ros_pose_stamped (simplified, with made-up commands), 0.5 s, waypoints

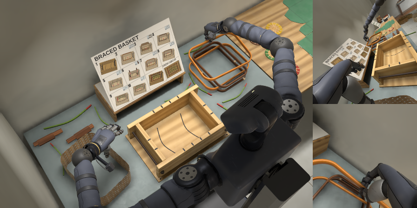R 702 -442 906, 0 0 -100, 100 -1 0, 0, tips 16 37 124, 21 53 125, 8 51 125, -10 41 57, -22 41 52. L 439 315 1026, 13 -28 -95, -40 86 -31, 96, tips 15 12 123, 21 -106 124, 4 -106 125, -13 -107 122, -28 -104 102. Base. Camera -187 555 2410, 42 -31 -86, -59 -81 0
right_pose: {position: {x: 0.7024, y: -0.4423, z: 0.9057}, orientation: {x: -0.712, y: -0.702, z: 0.000, w: 0.000}}
right_gripper: {position: 0.0000}
right_thumb: {thumb_x: 0.0160, thumb_y: 0.0371, thumb_z: 0.1241}
right_index: {index_x: 0.0206, index_y: 0.0525, index_z: 0.1253}
right_middle: {middle_x: 0.0076, middle_y: 0.0514, middle_z: 0.1246}
right_ring: {ring_x: -0.0097, ring_y: 0.0407, ring_z: 0.0573}
right_little: {little_x: -0.0216, little_y: 0.0407, little_z: 0.0524}
left_pose: {position: {x: 0.4395, y: 0.3151, z: 1.0258}, orientation: {x: -0.213, y: 0.964, z: -0.154, w: 0.035}}
left_gripper: {position: 0.0960}
left_thumb: {thumb_x: 0.0151, thumb_y: 0.0120, thumb_z: 0.1231}
left_index: {index_x: 0.0211, index_y: -0.1057, index_z: 0.1242}
left_middle: {middle_x: 0.0040, middle_y: -0.1062, middle_z: 0.1253}
left_ring: {ring_x: -0.0125, ring_y: -0.1069, ring_z: 0.1216}
left_little: {little_x: -0.0281, little_y: -0.1044, little_z: 0.1022}
base: {forward: 0.0000, left: 0.0000, turn_left: 0.000}

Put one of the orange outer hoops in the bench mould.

right_pose: {position: {x: 0.7024, y: -0.4423, z: 0.9117}, orientation: {x: -0.711, y: -0.703, z: 0.001, w: 0.002}}
right_thumb: {thumb_x: 0.0187, thumb_y: 0.0702, thumb_z: 0.1081}
right_index: {index_x: 0.0205, index_y: 0.0415, index_z: 0.1203}
right_middle: {middle_x: 0.0044, middle_y: 0.0370, middle_z: 0.1160}
right_ring: {ring_x: -0.0107, ring_y: 0.0421, ring_z: 0.0560}
right_little: {little_x: -0.0199, little_y: 0.0393, little_z: 0.0531}
left_pose: {position: {x: 0.4390, y: 0.3149, z: 1.0257}, orientation: {x: -0.213, y: 0.964, z: -0.153, w: 0.035}}
